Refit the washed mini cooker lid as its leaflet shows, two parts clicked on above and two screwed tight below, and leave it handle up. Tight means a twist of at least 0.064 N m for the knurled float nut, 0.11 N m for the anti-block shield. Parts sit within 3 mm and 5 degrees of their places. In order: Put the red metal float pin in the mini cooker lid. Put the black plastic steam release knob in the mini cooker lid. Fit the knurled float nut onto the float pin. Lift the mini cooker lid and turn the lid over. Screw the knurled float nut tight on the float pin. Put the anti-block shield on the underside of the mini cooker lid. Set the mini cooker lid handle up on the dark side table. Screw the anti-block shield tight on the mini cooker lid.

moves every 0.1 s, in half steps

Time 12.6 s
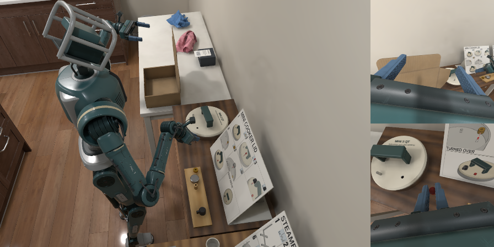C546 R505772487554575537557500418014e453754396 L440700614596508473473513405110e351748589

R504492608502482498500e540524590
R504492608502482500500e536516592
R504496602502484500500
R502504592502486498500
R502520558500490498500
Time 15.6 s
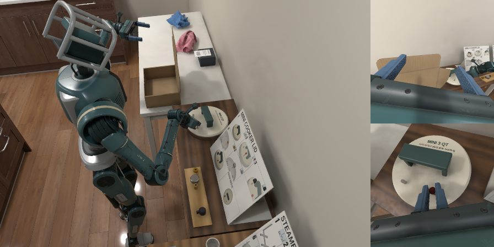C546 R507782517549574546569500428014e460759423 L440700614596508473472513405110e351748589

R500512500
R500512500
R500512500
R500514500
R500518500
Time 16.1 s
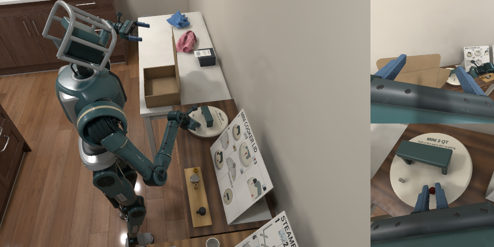C546 R507784517549574546569500427014e459760422 L440700614596508473472513405110e351748589

R500516500
R500516500
R500520500
R500522500
R500524500
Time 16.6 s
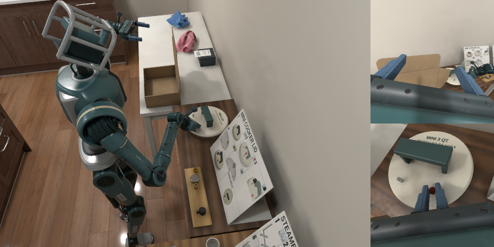C546 R507786517550573546569499427014e458760422 L440700614596508473473513405110e351748589

R498520500
R498514500
hold
hold
R498506500
R498502500500500502524
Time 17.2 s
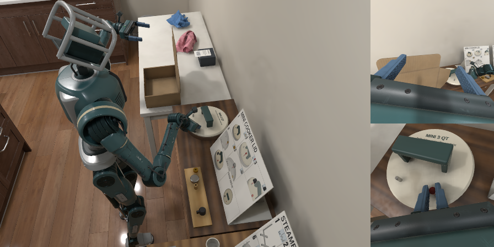C546 R507787517549574546569499427014e458761422 L440700614596508473473513405110e351748589

R498500500
hold
hold
hold
hold
R500496500
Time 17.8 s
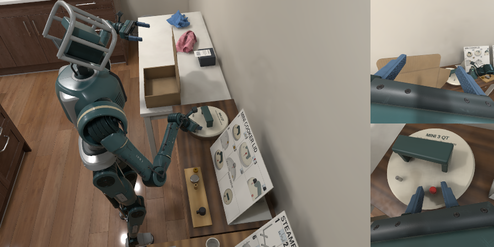C546 R507787517549574546569500427038e458760422 L440700614596508473472513405110e351748589

R498480498
R496460494500500500509
R494434482498500502500e514490494
R492420464498502502500
R494436434498506504500
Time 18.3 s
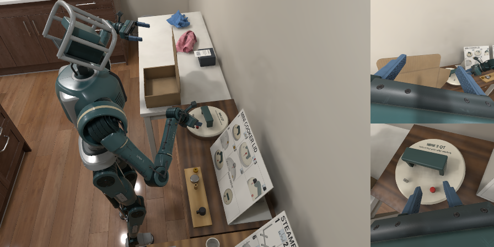C546 R506774513549574546568500427047e461758420 L440700614596508473472513405110e351748589

R500462406498510506500
R502476392496512508500e488482422
R502480390496514508500
R502480390496514508500
R502480390496512508500
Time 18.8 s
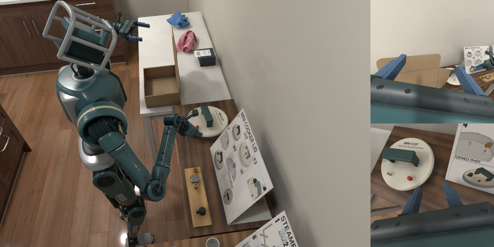C546 R506765485549579538560502420047e459751398 L440700614596508473472513405110e351749589

R502482388496512508500e470454410
R502484388496514506500e462446412
R502492388496514506500e456434408
R502500390496514506500e450420410
R502508402496512506500e450420424
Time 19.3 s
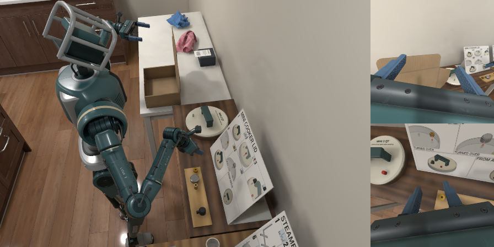C546 R507762455548583530549503413047e448734373 L440700614596508473472513405110e351749589

R502514414498510506500e460408436
R502520420498510504500e466400444
R500518432496508504500e472418462
R500518442496506504500
R502518442498506502500
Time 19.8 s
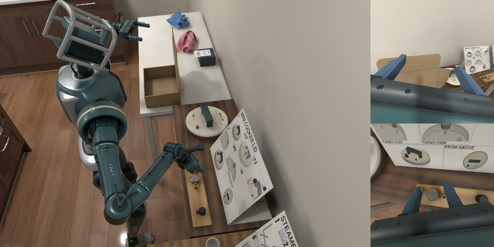C546 R508766435547585524543502410047e439714361 L440700614596508473472513405110e351748589

R500524426498510504500
R500528406496512504500
R500532394496514504500
R500534390496514504500
R502540400496512504500e454518506
